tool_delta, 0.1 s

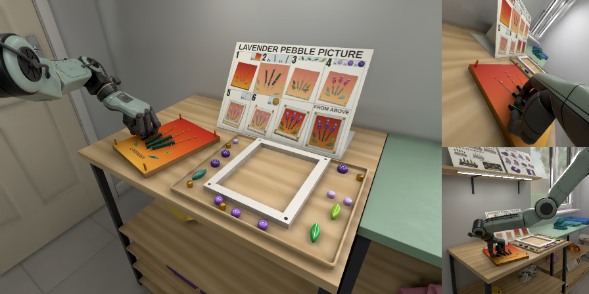R -268 392 731, 11 99 -4, 93 -12 -33, 4, tips 23 40 129, 24 71 131, 8 54 76, -14 52 67. Base. Camera 416, -3 52 85, 100 6 0

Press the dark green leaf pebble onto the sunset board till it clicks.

R500500501500500500501t500500500i500501500m500500501r500500500 B500500500
